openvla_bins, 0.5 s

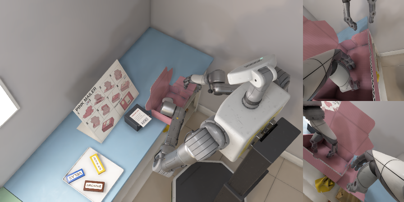R 250 -75 1991, -17 49 86, -89 -45 8, 49, tips 13 18 134, 25 83 136, 6 84 136, -11 84 131. L 111 59 1996, 0 53 85, -4 85 -53, 44, tips 14 -21 134, 25 -81 135, 7 -83 135, -12 -84 131. Base. Camera 2527, 1 -53 -85

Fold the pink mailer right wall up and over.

161 106 150 119 67 95 123 128 128 128 128 128 128 128 128 128 128 128 128 128 128 128 128 128 128 118 128 128 128 128 128 128 128 128 128 128 128 128 128 128 128
